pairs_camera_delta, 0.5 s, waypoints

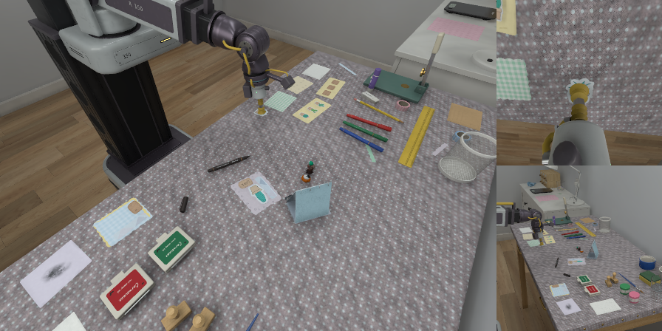R 40 -158 727, 15 71 69, -32 70 -64, 0. Camera 490, 0 -65 -76

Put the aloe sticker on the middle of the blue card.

position x=-107 y=+68 z=-92 rotation rx=+3.1 ry=+22.6 rz=+24.3
